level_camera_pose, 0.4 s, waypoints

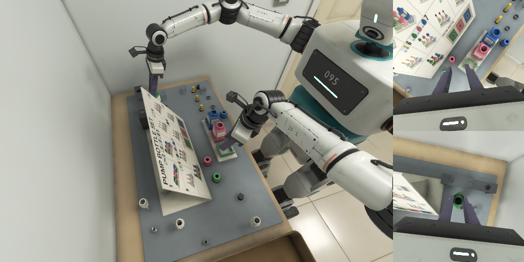R -212 588 657, -24 97 -9, -33 0 94, 28. L 100 581 374, -29 94 16, 48 0 88, 43. Base. Camera 754, -1 81 59, 100 1 0
R447647414476597491467500594028 L525645344471594516548500588043 B500500500

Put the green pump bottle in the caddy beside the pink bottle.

R461623412477596488453500588022 L519643316468592521555500584043
